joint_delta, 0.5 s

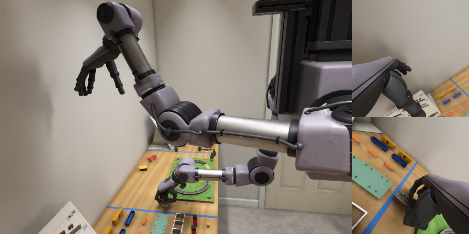R joints 6 2 83 4 -52 -5, 521 -277 880, 1 0 -100, 100 6 1, 11, tips 15 27 108, 22 62 110, 5 45 65, -12 42 58, -28 39 52. L joints 80 -22 71 162 115 -172, 623 -33 1485, 0 0 -100, -100 0 0, 96, tips 15 12 123, 26 -105 124, 5 -106 125, -16 -106 122, -40 -102 103. Torso joints 790. Base. Camera 261 594 1606, 20 -93 -30, -98 -20 -5

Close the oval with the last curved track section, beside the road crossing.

R411683698669400531489t500503499i500496498m500500500r500499501l500500500 L500500501500500500500 B500500500
